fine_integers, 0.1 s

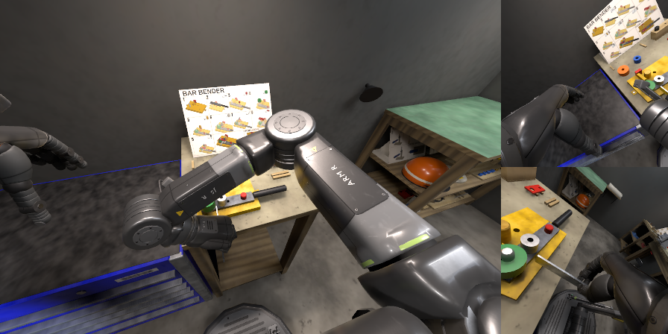R 311 -12 60, 5 -3 -100, -4 -100 3, 0, tips 15 40 124, 23 53 125, 6 53 125, -10 43 56, -22 42 51. L 362 220 301, 0 -1 -100, -100 0 0, 96, tips 15 13 123, 21 -106 124, 4 -106 125, -12 -107 121, -28 -103 103. Base. Head -17 40. Camera 97 -23 518, 70 -23 -68, -29 -96 2
31134,-1187,6023,31099,-599,760,0,1482,3968,12397,2346,5322,12537,584,5337,12540,-992,4329,5586,-2204,4167,5065,36244,21956,30132,22194,-22193,136,9600,1462,1255,12270,2094,-10553,12417,365,-10577,12483,-1243,-10677,12118,-2768,-10320,10287,0,0,0,-2996,7004

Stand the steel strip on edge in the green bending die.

31443,-1162,6034,31034,-599,1004,0,1701,5824,11658,2096,4225,12058,543,4378,12029,-1003,4351,5580,-2174,4167,5057,36250,21946,30131,22196,-22196,127,9600,1467,1262,12268,2089,-10569,12411,371,-10595,12481,-1236,-10614,12161,-2802,-10440,10189,-4,0,0,-2998,7001
